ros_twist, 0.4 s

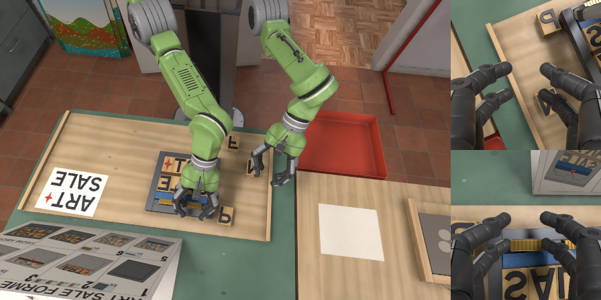R 656 92 62, 51 -13 -85, -1 -99 15, 33, tips 18 -24 147, 18 24 147, -18 26 147, -18 -26 147. L 553 275 121, 45 -21 -87, -42 -91 0, 31, tips 18 23 146, 18 -24 146, -18 -23 146, -18 24 147. Base. Camera 834 180 751, -47 -3 -88, -12 99 3

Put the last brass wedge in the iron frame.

right_twist: {linear: {x: -0.013, y: -0.001, z: -0.011}, angular: {x: 0.00, y: 0.00, z: 0.00}}
right_gripper: {position: 0.033}
right_thumb: {thumb_x: 0.000, thumb_y: 0.000, thumb_z: 0.000}
right_index: {index_x: 0.000, index_y: 0.000, index_z: 0.000}
right_middle: {middle_x: 0.000, middle_y: -0.002, middle_z: 0.002}
right_ring: {ring_x: 0.000, ring_y: 0.000, ring_z: 0.000}
left_twist: {linear: {x: -0.001, y: -0.002, z: 0.001}, angular: {x: 0.00, y: 0.00, z: 0.00}}
left_gripper: {position: 0.031}
left_thumb: {thumb_x: 0.000, thumb_y: 0.000, thumb_z: 0.000}
left_index: {index_x: 0.000, index_y: 0.000, index_z: 0.000}
left_middle: {middle_x: 0.000, middle_y: 0.000, middle_z: 0.000}
left_ring: {ring_x: 0.000, ring_y: 0.000, ring_z: 0.000}
cmd_vel: {linear: {x: 0.000, y: 0.000}, angular: {z: 0.000}}
